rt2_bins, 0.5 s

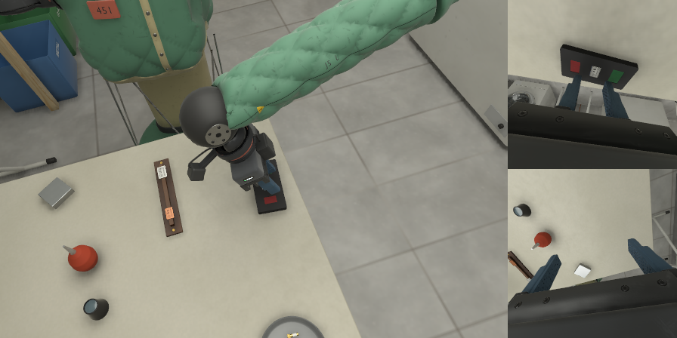R 690 -266 181, 0 0 -100, 0 -100 0, 110. L 606 249 35, 5 39 -92, -100 1 -5, 36. Camera 934 204 609, -53 3 -85, 17 98 -8

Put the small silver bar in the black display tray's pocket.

0 128 128 128 128 128 128 0 126 110 171 128 129 128 115
